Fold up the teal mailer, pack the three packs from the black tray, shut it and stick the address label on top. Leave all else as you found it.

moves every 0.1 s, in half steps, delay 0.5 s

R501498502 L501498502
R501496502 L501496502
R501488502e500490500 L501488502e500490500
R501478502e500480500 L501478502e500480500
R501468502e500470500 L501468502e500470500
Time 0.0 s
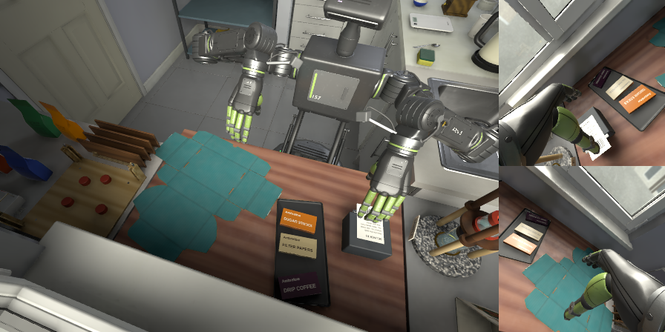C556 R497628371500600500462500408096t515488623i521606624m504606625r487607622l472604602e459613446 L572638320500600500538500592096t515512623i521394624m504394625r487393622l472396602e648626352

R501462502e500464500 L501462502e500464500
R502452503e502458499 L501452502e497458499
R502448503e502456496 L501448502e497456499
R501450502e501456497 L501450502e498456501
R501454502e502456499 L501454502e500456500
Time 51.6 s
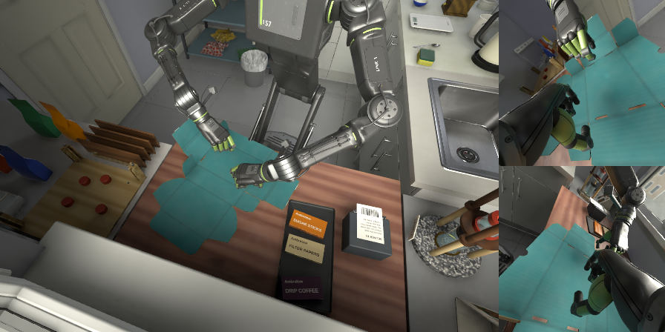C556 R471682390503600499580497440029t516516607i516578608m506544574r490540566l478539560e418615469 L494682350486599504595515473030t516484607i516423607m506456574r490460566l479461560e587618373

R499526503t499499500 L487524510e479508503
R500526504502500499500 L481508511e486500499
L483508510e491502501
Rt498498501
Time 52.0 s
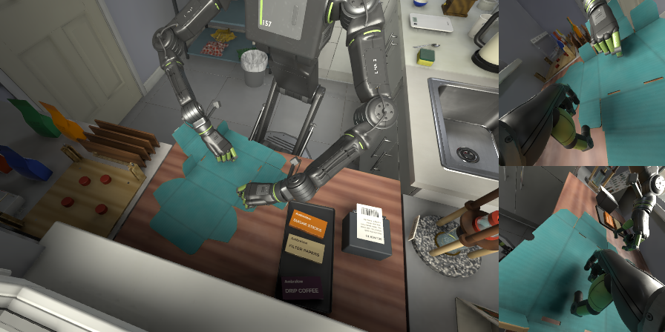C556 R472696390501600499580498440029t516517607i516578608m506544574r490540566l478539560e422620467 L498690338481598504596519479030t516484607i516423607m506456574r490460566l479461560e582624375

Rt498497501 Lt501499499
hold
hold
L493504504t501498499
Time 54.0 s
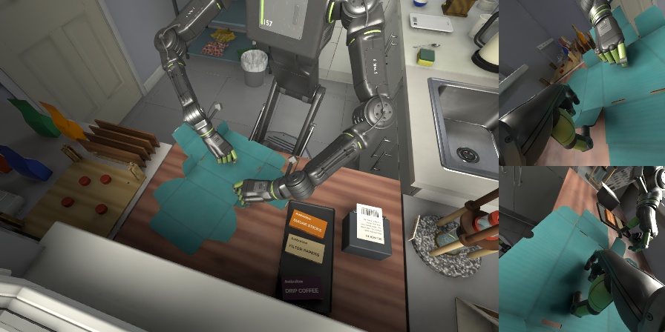C556 R472696389500600499580500439030t516516607i516578607m506544574r490540566l478539560e422620466 L493682342473596505594527480029t516484607i516423607m506456574r490460566l479461560e584622374

L441520537501500506500t500503501e466516509
L447534536t499504501e463522512
L453536530t499503501
L465544523
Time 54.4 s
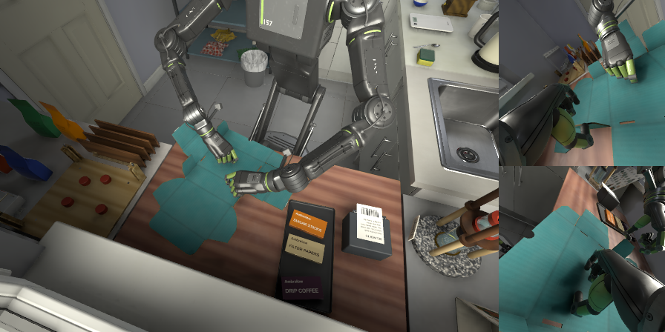C556 R472696390500600499579500439029t516516607i516578607m506544574r490540566l478539560e422620467 L484676347465594507592535481026t517480605i516423607m506456574r490460566l479461560e583623375

Rt496497501 L476544514
L486538508t500501500
L493522504
L501492502498500497500
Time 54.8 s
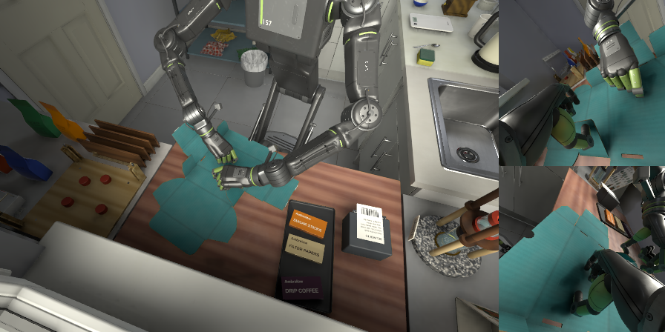C556 R471696390500600499579499439029t516517607i516577607m506544574r490540566l478539560e422620467 L473682355463593508591538481029t517484607i516423607m506456574r490460566l479461560e575627377

L508462502499500494500
L517436506499502494500
L531430514499502491500
L556450525498504489500t500499500e567452472
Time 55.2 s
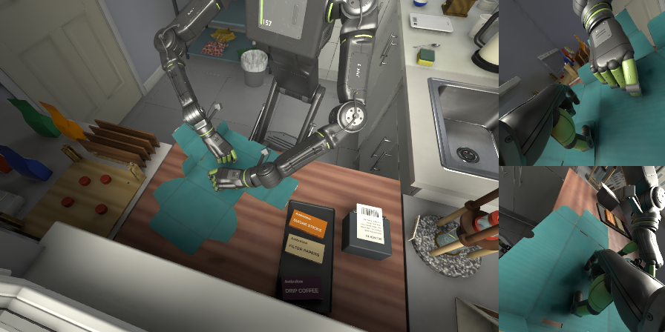C556 R472696390500600499580500439029t516516607i516577607m506544574r490540566l478539560e422620466 L469689357463593508591538481030t516485607i516423607m506456574r490460566l479461560e570631380

Rt496497502 L576478534499508491500e578464487
L586498540499510494500e582478501
L589504541499510494500
L589506541500510493500
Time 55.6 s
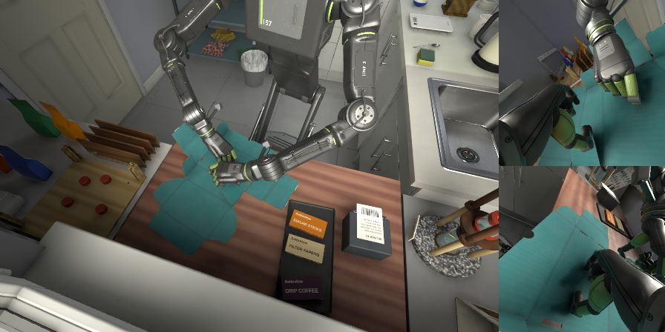C556 R472696390500600499580500439029t516516607i516577607m506544574r490540566l478539560e422620466 L474678359468595506592532480030t516485607i516423607m506456574r490460566l479461560e578623375

L586506540500510493500
L585508538499510494500
L585510538499510494500
L582516538500508493500
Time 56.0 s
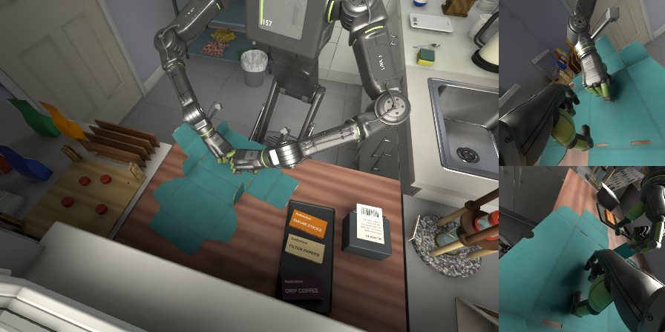C556 R472696390500600499580500439029t516516607i516577607m506544574r490540566l478539560e422620466 L492676367474596506593526474029t516484607i516423607m506456574r490460566l479461560e596617374

L578526533501508495500e553478522
Rt496498501 L552550518500506496500
L525568504
L507566500
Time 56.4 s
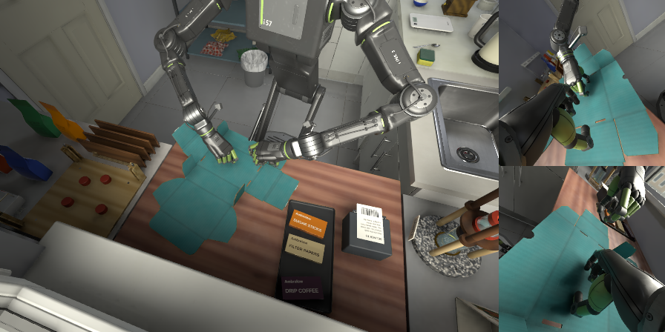C556 R472696390500600499580500439030t516516607i516577607m506544574r490540566l478539560e422620466 L512677376479598507592522467029t516484607i516423607m506456574r490460566l479461560e612613378

L497548499
Rt497498501 L486524504
L477506509
L483500507
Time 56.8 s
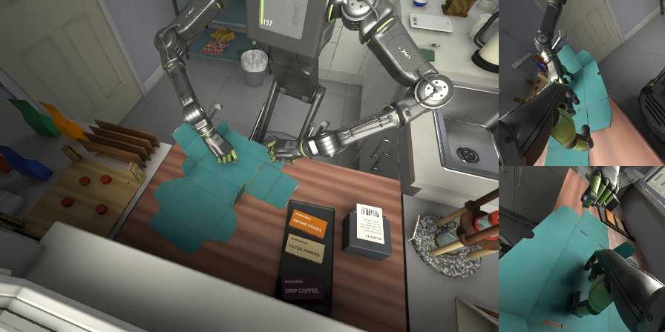C556 R472696390500600499579500439029t516516607i516577607m506544574r490540566l478539560e422620466 L524689381482598507591519463029t516484607i516423607m506456574r490460566l479461560e618612382

hold
hold
L492500502
L489500502t500498499
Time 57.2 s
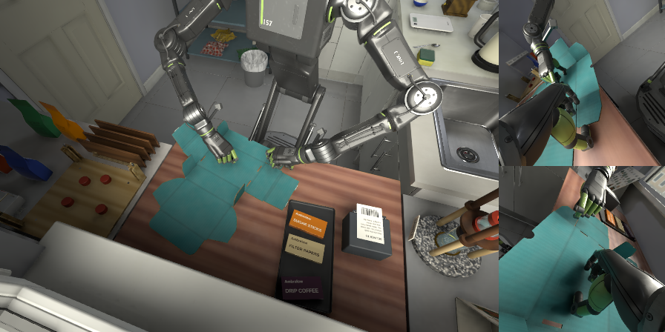C556 R472696390500600499580500439029t516516607i516577607m506544574r490540566l478539560e422620466 L522694382482598507591519463030t516485607i516423607m506456574r490460566l479461560e615616383

L489496502501500502500
L490490503502500503500
L489484504t499497498
Rt497499501 L489480504502500503500
L487476505503500505500t499496498
L485476506503500505500
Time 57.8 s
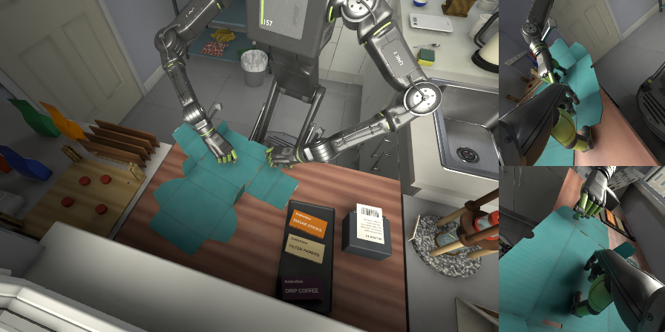C556 R472696390500600499579500439030t516516607i516577607m506544574r490540566l478539560e422620466 L522694382482598507591519463031t516486608i516423607m506456574r490460566l479461560e615616383

L482474506504500507500t499496498
L479472508504500507500
Rt498498501 L475472512504500507500t499495498
L471472514505500509500
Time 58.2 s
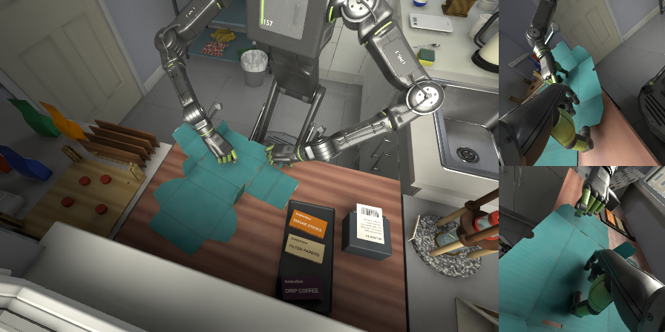C556 R472696390499600499580500439029t516516607i516577607m506544574r490540566l478539560e422620467 L522690382480598508590521463031t516486607i516423607m506456574r490460566l479461560e617615383

L464474519505500509500e493500495
L459478522504500511500e487504494
L452484526505500513500t499499499
L446492527506500510500t499501500
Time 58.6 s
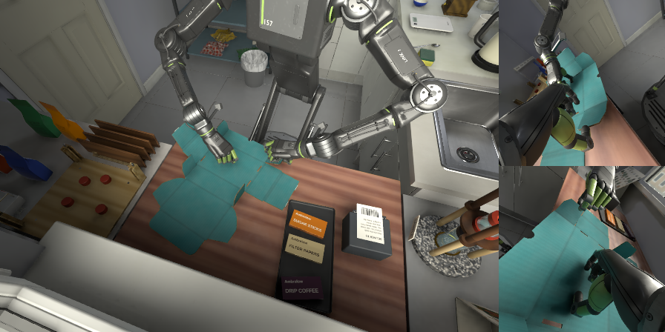C556 R472696390499600499580500439029t516516607i516577607m506544574r490540566l478539560e422620467 L520684384476597509589526463030t516484607i516423607m506456574r490460566l479461560e618614383

L441504530505500509500t499503501
L442516532t499505501
L445526532502500503500t499504501
L453536527
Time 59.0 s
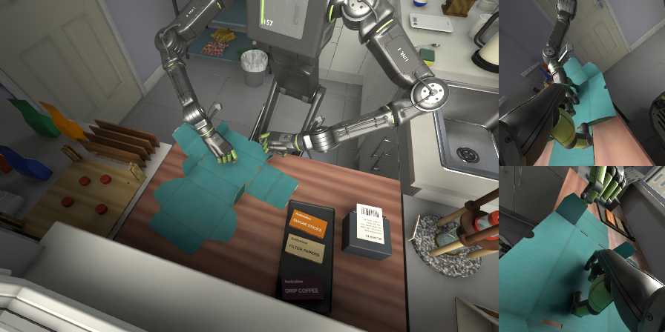C556 R472696390500600499580500439029t516516607i516577607m506544574r490540566l478539560e422620467 L513677388469594512587533464025t516479605i516423607m506456574r490460566l479461560e616614382

L464542521
L476544514t501501500
L486538508t501501500
L492522502
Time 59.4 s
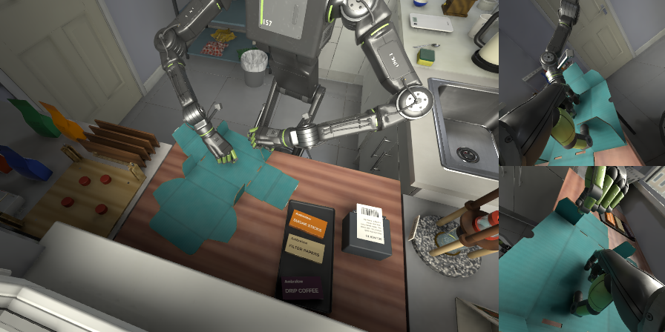C556 R472696389500600499580500439029t516516607i516577607m506544574r490540566l478539560e422620466 L500681396466593514586537465029t515483607i516423607m506456574r490460566l479461560e608620380

L497492495499500498500e496488489
Rt497498501 L499462487498500497500e498464473
L503438477498500492500t501500500
L511430468497500490500
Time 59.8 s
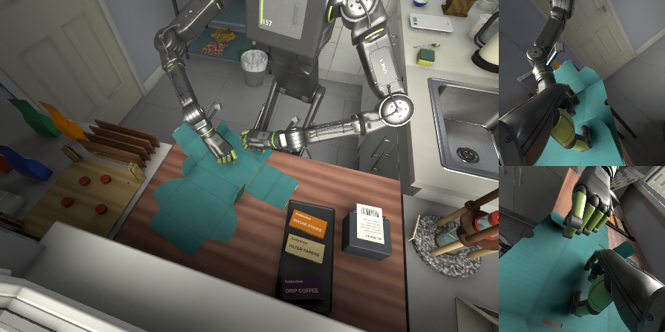C556 R472696389500600499580500439029t516516607i516577607m506544574r490540566l478539560e422620466 L496689399465593514586537465030t515484607i516423607m506456574r490460566l479461560e601627382

Rt496498501 L532450451497498490500
L553480436498496492500
L564498428498496492500
L566506427498496492500
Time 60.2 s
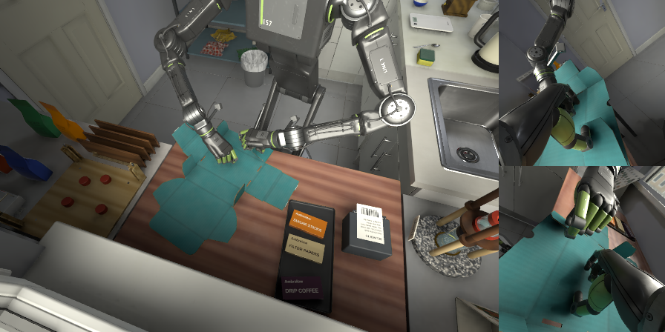C556 R472696389500600499580500439029t516516607i516577607m506544574r490540566l478539560e422620466 L496682396468594513587534464030t516485607i516423607m506456574r490460566l479461560e601620378

L564508428499496494500
Rt497497502 L564508428499496494500e531480510
L564508428499496494500
L564510428498496492500
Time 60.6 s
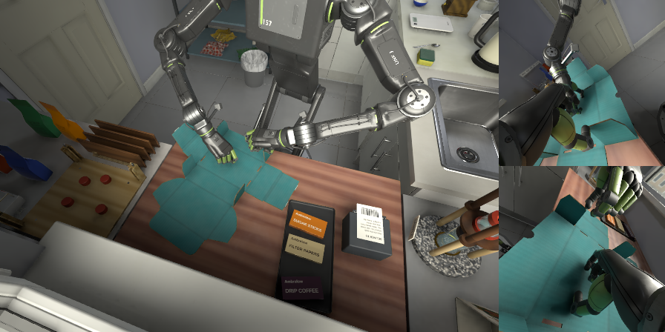C556 R472696390500600499580500439029t516516607i516577607m506544574r490540566l478539560e422620466 L508676382475596509590527466030t516484607i516423607m506456574r490460566l479461560e610613377

L563518433498496492500
L557530439499496494500
L540552458
L520568479499498498500
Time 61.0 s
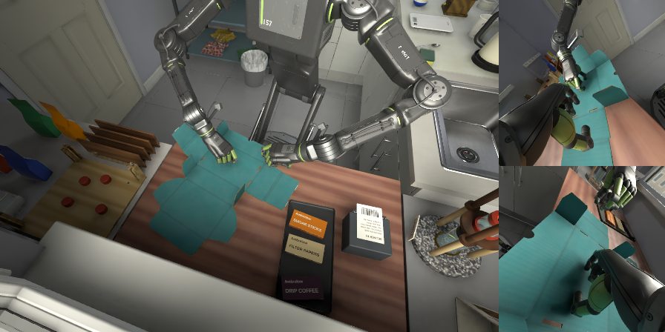C556 R472696390500600499580500439029t516516607i516577607m506544574r490540566l478539560e422620466 L521677368478597507592524468030t516484607i516423607m506456574r490460566l479461560e617609380

L505564493e481526499
L496546500499500498500
L487524505
L479508512
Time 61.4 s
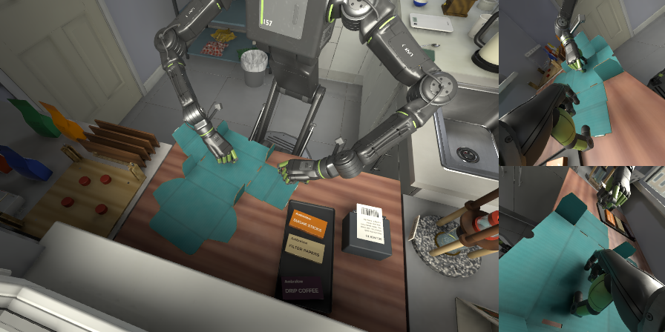C556 R472696389500600499579500439029t516516607i516577607m506544574r490540566l478539560e422620466 L534686356481598506593520470030t516484607i516423607m506456574r490460566l479461560e619610382

L483504510
hold
Lt500499500
hold
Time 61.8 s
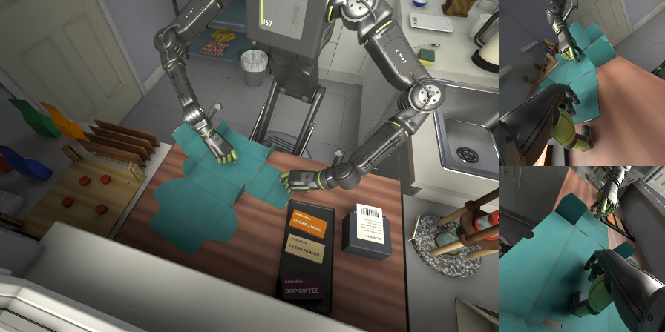C556 R472696389500600499580500439029t516516607i516577607m506544574r490540566l478539560e422620466 L534693355481598505594520471030t516484607i516423607m506456574r490460566l479461560e615615382

hold
L492502502
L489500504
L489496504
L489490504502500503500
Rt497498502 L489482504503500505500t501498499
